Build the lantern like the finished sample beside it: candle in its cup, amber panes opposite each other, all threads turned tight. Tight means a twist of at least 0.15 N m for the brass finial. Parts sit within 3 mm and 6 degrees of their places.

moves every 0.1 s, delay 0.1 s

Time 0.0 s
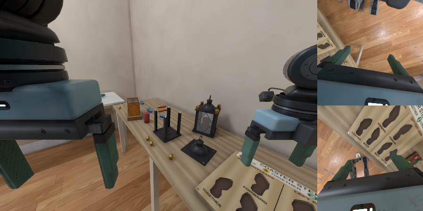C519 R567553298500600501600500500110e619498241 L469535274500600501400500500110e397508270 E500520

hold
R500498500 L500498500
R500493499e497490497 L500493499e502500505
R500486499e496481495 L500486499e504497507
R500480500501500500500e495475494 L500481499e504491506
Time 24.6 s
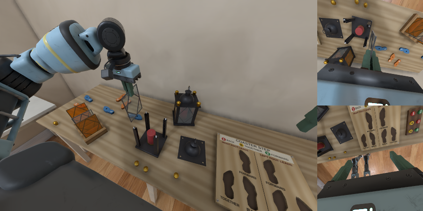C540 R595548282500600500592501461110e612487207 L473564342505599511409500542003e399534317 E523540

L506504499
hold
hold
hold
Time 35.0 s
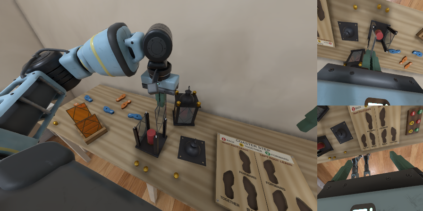C540 R595548282500600501592501461110e612487207 L502570329506599512409500541003e424533325 E523540

L498507496
L500506499498500501500
L502510504495500502500
L504515507493500503500e508505502
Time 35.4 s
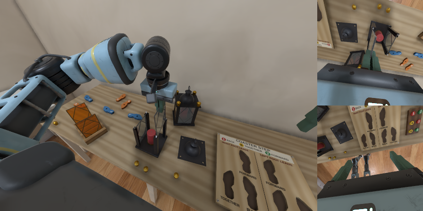C540 R595548282500600501592501461110e612487207 L502573329505599511409501541003e424536326 E523540

L504519508493500504500e509506502
L503524507494500503500
L502530504
L501535502499500501500
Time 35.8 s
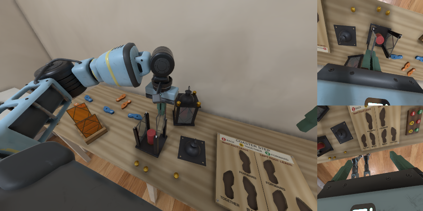C540 R595548282500600501592501461110e612487207 L503582332501600501409500541003e427540326 E523540

L500536501
L500538501
L500538500e499516500
L500536500e498515499
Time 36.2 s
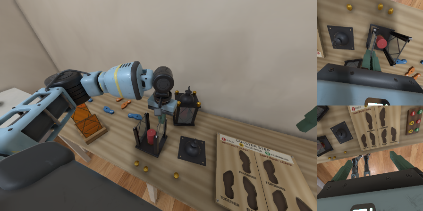C540 R595548282500600501592501461110e612487207 L504599333500600501409500541003e427548327 E523540

L500531500e499514499
L500523500e499511499
L500516500e499509499
L500506500e500503500
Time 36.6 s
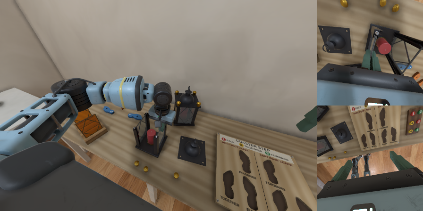C540 R595548282500600501592501461110e612487207 L504612333501600501409500541003e427554326 E523540

hold
hold
hold
L499502500500500500523
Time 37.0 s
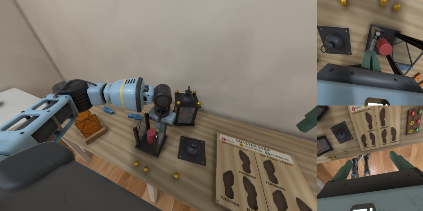C540 R595548282500600501592501461110e612487207 L504611333500600501409500541003e427553326 E523540

hold
L500501500
hold
L500497500
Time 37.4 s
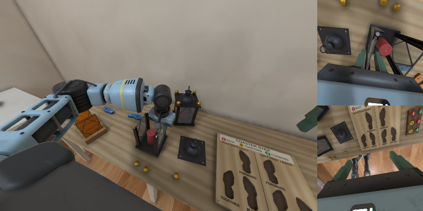C540 R595548282500600501592501461110e612487207 L504612333500600500409500541026e427553326 E523540

L500485500
L496473501500500500516
L479471503500501499500
L459476507500503500500
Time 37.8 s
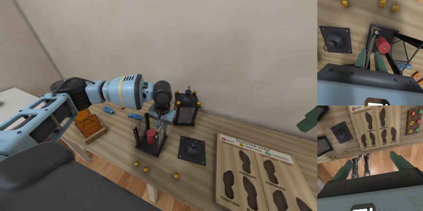C540 R595548282500600501592501461110e612487207 L500603333501600501409500542042e422550326 E523540

L445485509499504500500e450490487
L441491509499504500500e447492482
L440494509500504500500e448496478
L441495509500505500500e452497475
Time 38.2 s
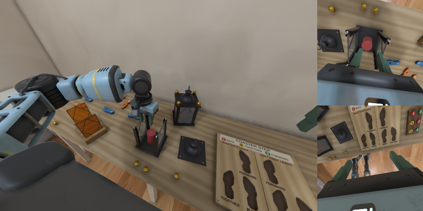C540 R595548282500600501592501461110e613487207 L479599337501600500411501547042e400547318 E523540

L440496509500505501500
L439497510500505501500
L439500510499505500500
L440501509499505500500
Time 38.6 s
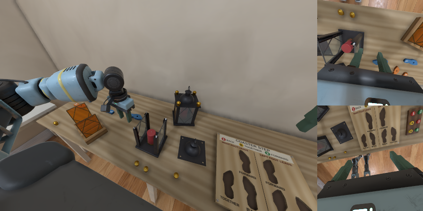C540 R595548282500600501592501461110e613487207 L450597342501600500416501554042e381546305 E523540

L440502509500504501500
L440504510500504501500
L440505510500505500500
L441506509500505500500
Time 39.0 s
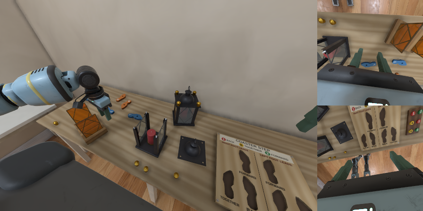C540 R595548282500600501592501461110e612487207 L427599345501600500419501559042e369546291 E523540

L443506509500505501500
L446505508500504501500
L458504506500503500500
L473503504500502500500
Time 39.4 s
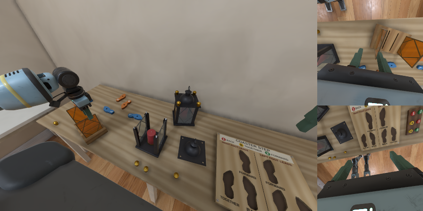C540 R595548282500600501592501461110e613487207 L403601349500600500423501564042e363545282 E523540

L487501502
L496500501
hold
hold
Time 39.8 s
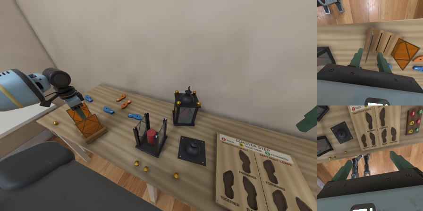C540 R595548282500600501592501461110e612487207 L398601350500600500424500565042e363545281 E523540

hold
L503508501500501500486
L505516502500502500500
L504520502500502500500
L502520502
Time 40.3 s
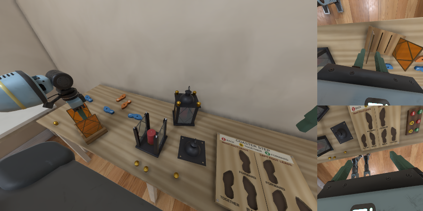C540 R595548282500600501592501461110e612487207 L400607350500600500425501566028e364546282 E523540

L501519501
L500517500
L500510499
hold
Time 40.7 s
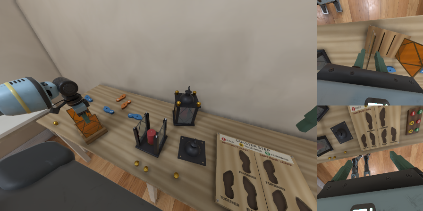C540 R595548282500600501592501461110e612487207 L400614350500600500425501567028e364547283 E523540

hold
hold
L500500501500500500472
hold
hold
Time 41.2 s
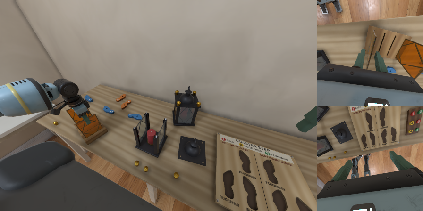C540 R595548282500600501592501461110e612487207 L400614351500600500425501567018e364547283 E523540

hold
L501500499500500500500
hold
L501491499
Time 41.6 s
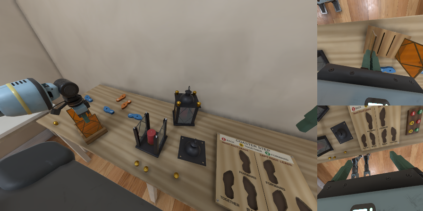C540 R595548282500600501592501461110e612487207 L400614351499600501425499567003e364547283 E523540

L501477499
L508461498499502499500
L520452494499506499500
L532451491499513498500
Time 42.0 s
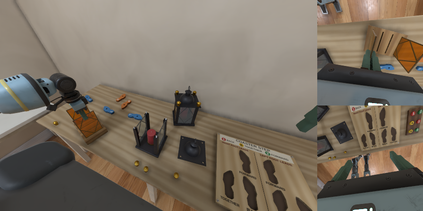C540 R595548282500600501592500461110e613487207 L402602350500600500427500568003e364546283 E523540

L541454489499520498500
L546457488500524497500
L548459488500526497500e513492522
L549461487500526497500e517490525
